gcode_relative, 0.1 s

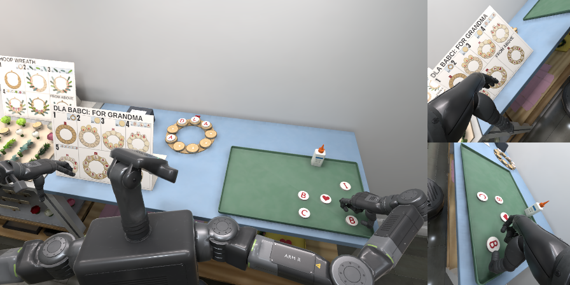R 168 -698 31, 0 0 -100, 84 54 0, 30, tips 16 16 107, 16 79 108, 6 44 74, -9 40 66, -22 39 59. L 338 308 147, 3 -3 -100, -79 61 -4, 96, tips 15 12 123, 21 -106 124, 4 -106 125, -13 -107 122, -28 -104 102. Base. Camera -246 -168 880, 70 -7 -71, -11 -99 -1

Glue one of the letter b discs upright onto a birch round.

T1 G91 G1 X0.1 Y0.0 Z-3.1 A0.0 B0.0 C0.0 S29.8
